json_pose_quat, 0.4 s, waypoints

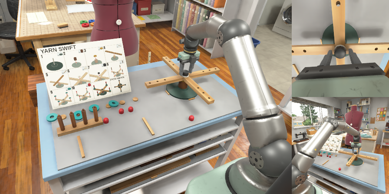R 658 -140 130, -1 0 -100, 4 -100 0, 54. Base. Camera -119 496 714, 70 -36 -62, -42 -91 5
{"arm": {"position": [0.658, -0.140, 0.130], "rotation": [0.000, 1.000, 0.021, -0.003], "gripper": 0.054}, "base": [0.000, 0.000, 0.000]}

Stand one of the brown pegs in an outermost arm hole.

{"arm": {"position": [0.655, -0.117, 0.174], "rotation": [0.004, 0.995, 0.103, -0.008]}}
